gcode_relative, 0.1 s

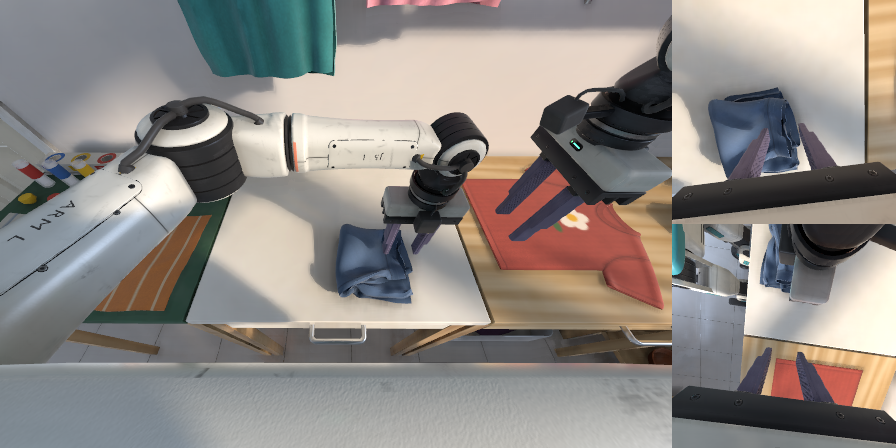R 371 -305 972, 0 0 -100, 100 0 0, 45. L 388 -143 851, 0 2 -100, 0 -100 -2, 54. Base. Head 0 54. Camera 143 0 1283, 58 0 -81, 0 -100 0

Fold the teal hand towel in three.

T2 G91 G1 X-0.1 Y-1.1 Z5.7
